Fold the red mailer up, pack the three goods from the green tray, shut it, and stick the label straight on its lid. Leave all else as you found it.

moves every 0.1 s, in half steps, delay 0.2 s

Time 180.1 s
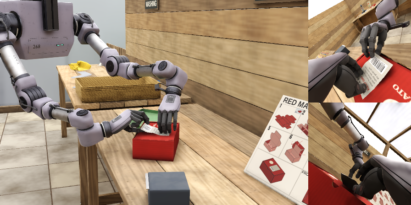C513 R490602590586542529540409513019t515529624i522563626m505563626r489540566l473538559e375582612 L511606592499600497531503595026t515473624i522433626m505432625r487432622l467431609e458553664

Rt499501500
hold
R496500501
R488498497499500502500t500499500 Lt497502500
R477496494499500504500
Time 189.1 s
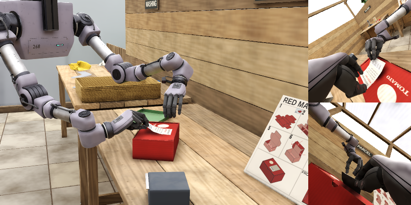C513 R491602590583542535539409517000t515542624i521553625m505553625r488543556l472540550e378578607 L516595605492597476530525592027t515474624i522433626m505432625r487432622l467431609e462563680

L480528451523500492500
L481530455523500492500
L487530465516500494500
R500500500 L493528481509500496500
L497526495
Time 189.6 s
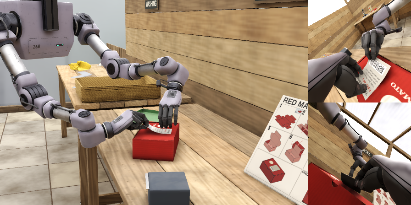C513 R491602590584542535539409517000t515542624i521553625m505553625r488543556l472540550e378578607 L511602595497600493531508595027t515474624i522433626m505432625r487432622l467431609e458556667

L500522500
L499518502
L498520501t498499500
Lt497499501
Lt497498500i500502499
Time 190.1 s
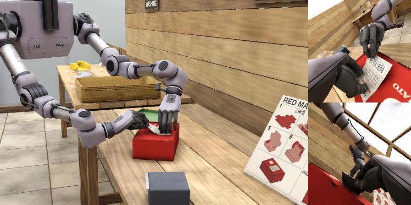C513 R491602590584542535539409517000t515542624i521553625m505553625r488543556l472540550e378578607 L511606593499600497531503595027t518474624i522433626m505432625r487432622l467431609e458553664

Lt498493499i500504499m500502500
Rt502510496i499493497m500496498 Lt497500500i500499500m500500501
Rt501504499i500498499m500499499 Lt496500500
Rt500499500i500501500m500501500 Lm500499500
Lt495500501
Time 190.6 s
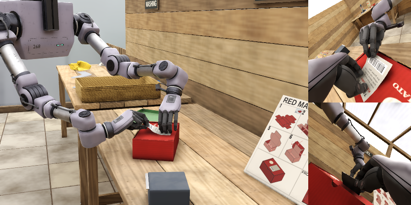C513 R491602590584542535539409517000t515542624i521553625m505553625r488543556l472540550e378578607 L511606593499600498531502595025t518473624i522434625m505433625r487432622l467431609e458552663

Rt500499500i500501500m500501500 Lt494499501
Rt500499500i500501500m500501500
Rt500497500i500503500m500503500 Lt494499500
Rt500492500i501506500m500507500r500499503l500499503 L495520503t493499500
Rt500487500i501509500m500509500r500498506l500499504
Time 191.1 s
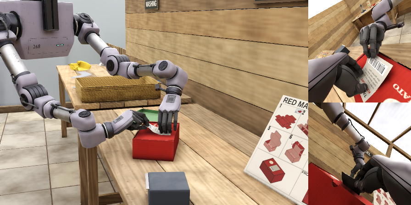C513 R491602590583542535539409517000t515540624i521555625m505555625r488543556l472540550e378578607 L511606592499600498531502595027t517474625i522432625m505432625r487432622l467431609e458552663

Rt500487499r500497507l500499504
Rt500490499r500498506l500499505 Lt493499499
Rt499494499r500499504l500499504
Rr500500503l500499504
Rt499499500 Lt493500500
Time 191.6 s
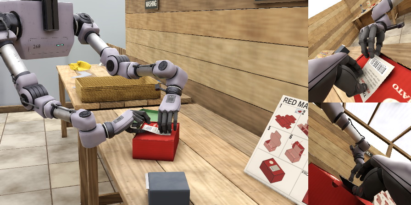C513 R491602591584542535539409516024t516525624i522564625m505564625r489540564l473538556e378578607 L511606593499600498531502595026t516473624i522432625m505432625r487432622l467431609e458552663

Rt499501500 Lt494500500
Rt499502501
Rt498503501 Lt496501501
Rt498503501 Lt497501501
R500500500498500506500t498503500 Lt498502501
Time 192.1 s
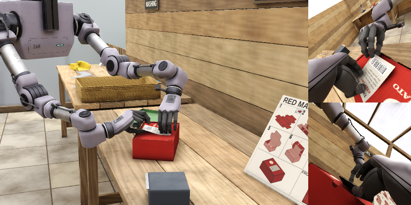C513 R491602590584542535539409516024t516525624i522564625m505564625r489540566l473538559e378578607 L511606592499600498531503595025t512472624i522432625m505432625r487432622l467431609e458552663

R500498500494500513500t499503500 Lt499502501
R502498501491500518500
R501498502490500522500 Lt500502501
R499496504491500525500t501500500 Lt500502500
R498498501491500525500 Lt500503500
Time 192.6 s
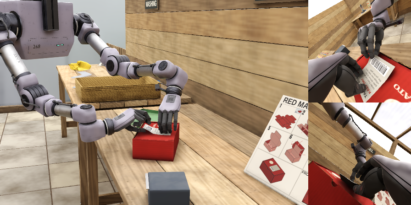C513 R491602590579552533548415521020t514530624i522564625m505564625r489540566l473538559e378579610 L511606592499600497531503595026t513473624i522432625m505432625r487432622l467431609e458552663

R496498501489500526500 Lt500503500
R496498499489500526500 Lt501503501
R496500501490500520500
R496500501494500515500 Lt501503501
R496500501 Lt501503501
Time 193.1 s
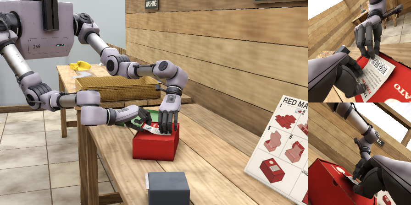C513 R491602590564572527566430528020t515529624i522564625m505564625r489540566l473538559e381579616 L511606592500600497531503595026t513473624i522432625m505432625r487432622l467431609e458552663

R496500501499500504500 L492520506
Lt502503501
hold
hold
hold
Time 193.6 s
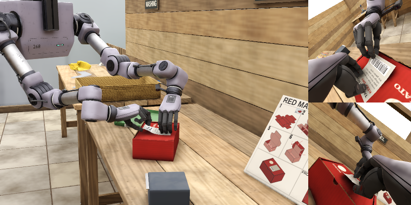C513 R490602590560576526570435529020t515529624i522564625m505564625r489540566l473538559e382579618 L512606592500600497531503595026t514473624i522432625m505432625r487432622l467431609e458552663

R495504503
Lt502504501
R495502503
Lt503504502
hold
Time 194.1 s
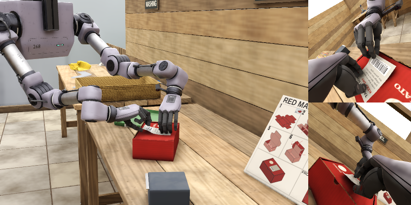C513 R490602590560576526570435529020t515529624i522564625m505564625r489540566l473538559e382579618 L512606592500600497532503595026t514473624i522432625m505432625r487432622l467431609e458552663

hold
R492502500500496500500
R488502497500492500500
R487502494500490500500 Lt502505500
R485502496500486500500
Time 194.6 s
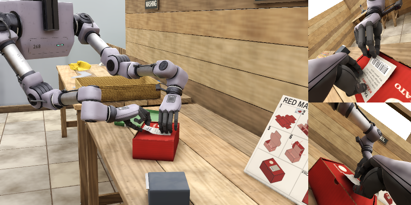C513 R489602590560575527569434531020t515529624i522564625m505564625r489540566l473538559e382579617 L512606592500600497532503595026t515473625i522432625m505432625r487432622l467431609e458552663

R485504496500488500500
R488502497500490500500
R492502500
hold
hold
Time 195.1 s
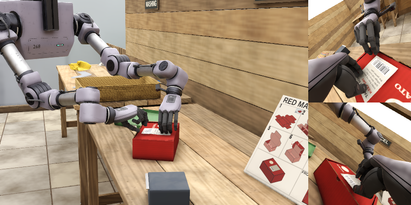C513 R487602588557575533565434538020t515529624i522564625m505564625r489540566l473538559e382577611 L512606592500600497532503595027t515474624i522432625m505432625r487432622l467431609e458552663

hold
R486492496 L492502508
R477482487 L494488507
R471480478502500499500 L508486500t501502501
R475476470504498495500 L522492496t499498500
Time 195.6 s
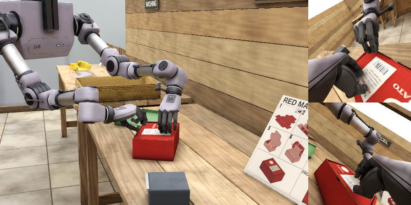C513 R485601587557575533565434538020t515529624i522564625m505564625r489540566l473538559e381578611 L511606593499600497532503595029t516476625i522432625m505432625r487432622l467431609e458553663

R473474462504498493500 L518510497t498496499
R470476459505498491500 L506522500
R464480457507498489500 L499520502
R467480456508498488500 L498512501t499499500
R467480456508498488500 L496500501
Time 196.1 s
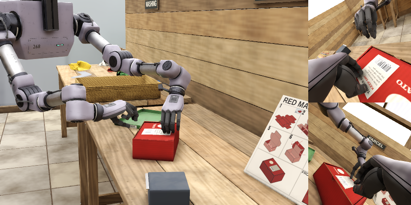C513 R478595579560572535562430537020t515529624i522564625m505564625r489540566l473538559e375579604 L514606592499600497531504595028t516475624i522432625m505432625r487432622l467431609e461547663

R468480458507498489500 L489488501
R474482466507498491500 L462488504t499499500
R482486474504498493500 L438496508
R489494487 L450516509
L478526504
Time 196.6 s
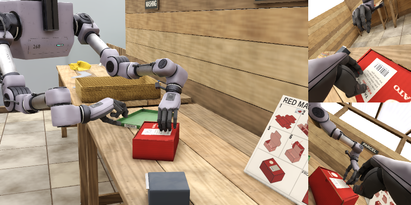C513 R470588567567562541553422533020t515529624i522564625m505564625r489540566l473538559e367577593 L509604593499600497531504595026t515474624i522432625m505432625r487432622l467431609e458553664

R504500501 L500516500
Lt500501500
L498498501500500500500t498501500
L493486502t497501501
L476486504
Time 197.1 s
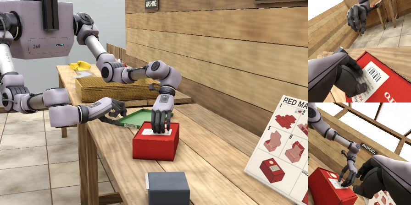C513 R469588566567561541552421533020t515529624i522564625m505564625r489540566l473538559e367577591 L504606593499600497531503595026t517473624i522432625m505432625r487432622l467431609e452561665

L461498506
L465514505t501500500
L487524503
L500518500
L500510500
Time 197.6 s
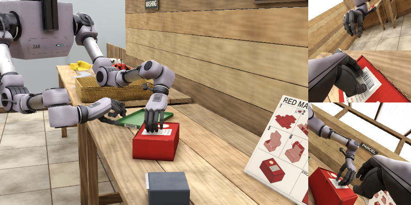C513 R468588567567562541552421533020t515529624i522564625m505564625r489540566l473538559e367577591 L498606595499600497531504595027t515474625i522432625m505432625r487432622l467431609e446566666

L496498501t497500500
L494486500
L477486502
L461496506
L467516506t501500500
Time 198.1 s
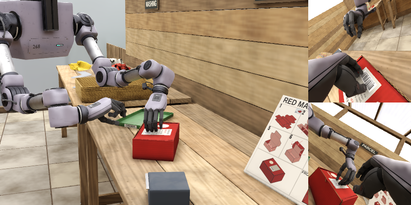C513 R468588567567561541552421533020t515529624i522564625m505564625r489540566l473538559e367577591 L497604595499600497531503595027t514474625i522432625m505432625r487432622l467431609e446566666

L487526503
L500518500
L500510500
L498498499t498500500
L498486501
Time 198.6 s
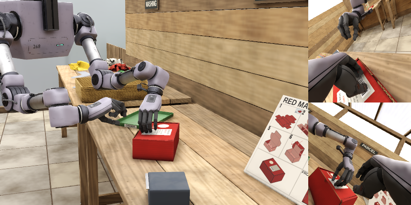C513 R469588566567561541552421533020t515529624i522564625m505564625r489540566l473538559e367577591 L492606595499600497531503595026t517473624i522432625m505432625r487432622l467431609e440570667

L500484500t499500500
hold
hold
hold
hold
L502500501
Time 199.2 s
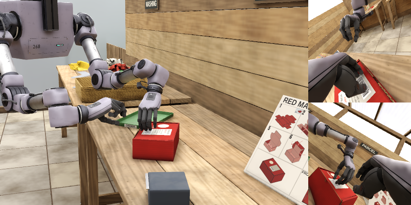C513 R469588567567561541552421533020t515529624i522564625m505564625r489540566l473538559e367577591 L492604595499600497531503595027t515474624i522432625m505432625r487432622l467431609e440570666

R502500499
L502500499
hold
hold
R500500500
Rt500499500i500501500m500501500 L500498500t500502500i500499500m500499500r500498500l500499500
